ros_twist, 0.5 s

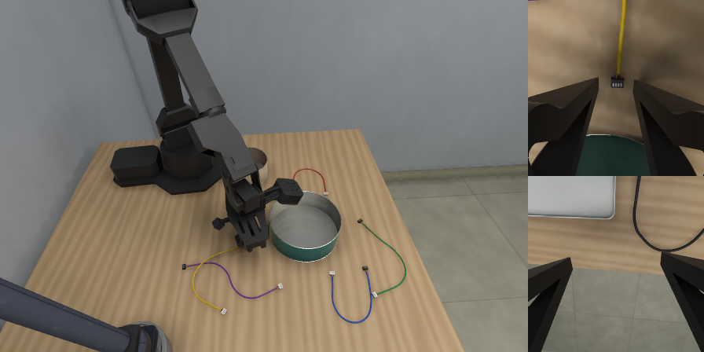R 395 -471 197, -3 -5 -100, -5 100 -5, 66. L 192 195 21, 0 0 -100, -20 98 0, 26. Camera 193 -163 564, 8 70 -70, 99 -13 -2

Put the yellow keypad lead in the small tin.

right_twist: {linear: {x: 0.000, y: 0.000, z: 0.000}, angular: {x: 0.00, y: 0.00, z: 0.00}}
right_gripper: {position: 0.066}
left_twist: {linear: {x: 0.000, y: 0.001, z: -0.012}, angular: {x: 0.00, y: 0.00, z: 0.00}}
left_gripper: {position: 0.026}
